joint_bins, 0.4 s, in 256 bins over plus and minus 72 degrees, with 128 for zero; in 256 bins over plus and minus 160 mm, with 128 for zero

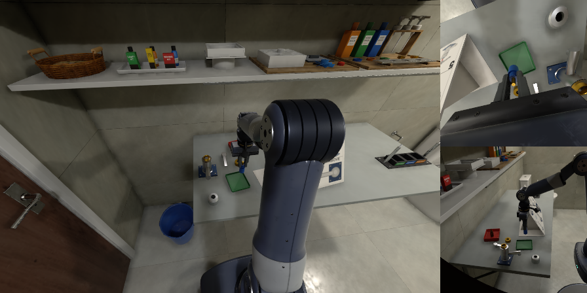R joints 9 26 87 0 67 -5, 484 -67 141, -1 0 -100, 8 100 0, 16. Torso joints 492. Base. Head -12 40. Camera 24 136 667, 74 -16 -65, -21 -98 0

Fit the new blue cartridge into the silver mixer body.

114 134 108 128 142 142 1 128 128 128 128 128 128
